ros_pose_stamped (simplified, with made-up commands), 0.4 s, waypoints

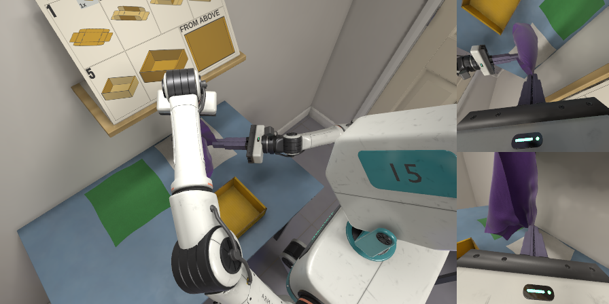R 576 -52 176, 81 54 -24, 56 -83 0, 2. L 586 32 381, 35 -31 -88, 71 70 4, 2. Base. Camera 183 332 969, 36 -41 -84, -73 -69 2
right_pose: {position: {x: 0.5758, y: -0.0516, z: 0.1758}, orientation: {x: -0.754, y: -0.229, z: -0.589, w: 0.179}}
right_gripper: {position: 0.0018}
left_pose: {position: {x: 0.5859, y: 0.0318, z: 0.3806}, orientation: {x: 0.379, y: 0.894, z: -0.074, w: 0.229}}
left_gripper: {position: 0.0018}
base: {forward: 0.0000, left: 0.0000, turn_left: 0.000}

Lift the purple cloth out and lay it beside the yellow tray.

right_pose: {position: {x: 0.5742, y: -0.0586, z: 0.1778}, orientation: {x: -0.757, y: -0.236, z: -0.583, w: 0.177}}
right_gripper: {position: 0.0021}
left_pose: {position: {x: 0.5843, y: 0.0276, z: 0.3806}, orientation: {x: 0.379, y: 0.894, z: -0.074, w: 0.228}}
left_gripper: {position: 0.0000}
base: {forward: -0.0006, left: 0.0000, turn_left: 0.000}
